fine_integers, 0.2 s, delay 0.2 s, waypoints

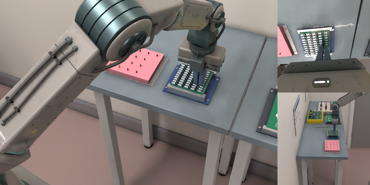R 627 -170 845, 0 0 -100, 15 -99 0, 3. Camera -48 -481 1651, 52 40 -76, 56 -83 -5
62688,-17031,84454,-31280,-2424,-33,258

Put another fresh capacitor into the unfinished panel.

62710,-17032,84370,-31285,-2432,-53,0
